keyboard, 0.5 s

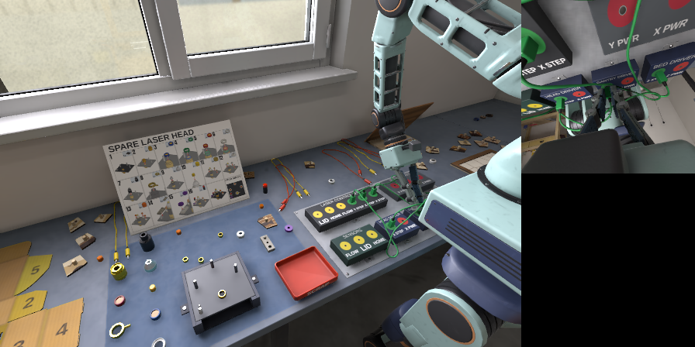R 449 528 581, 28 75 -60, 91 -1 41, 13. Base. Camera 587, -2 57 82, 100 4 0

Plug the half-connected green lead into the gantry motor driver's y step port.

> f11 x13
